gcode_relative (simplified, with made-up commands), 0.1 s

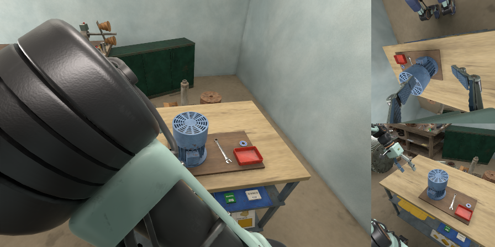R 447 220 281, 19 -42 -89, -12 89 -45, 108. Base. Head -7 40. Camera 4 125 710, 76 -9 -65, -11 -99 0

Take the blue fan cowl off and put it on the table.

G91 G1 X5.3 Y-8.9 Z-10.6 A-6.7 B-2.3 C2.6 S108.0
